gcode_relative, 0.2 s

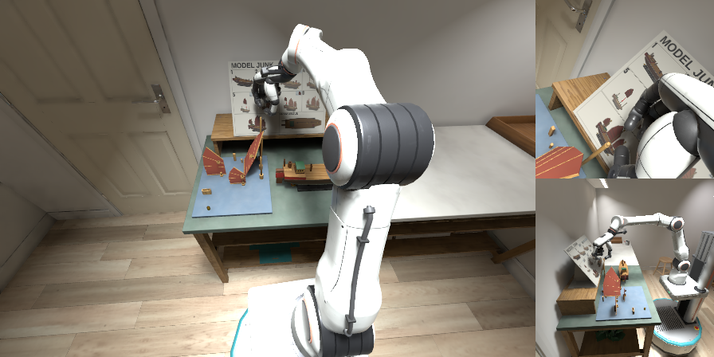R 734 62 269, 7 9 -99, 90 42 10, 13, tips 24 42 154, 25 92 157, 9 62 105, -14 57 94, -30 56 84. Base. Head -8 47. Camera 21 145 648, 67 -10 -73, -14 -99 0

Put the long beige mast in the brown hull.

G91 G1 X0.0 Y-0.1 Z-4.8 A0.3 B0.1 C0.5 S13.5
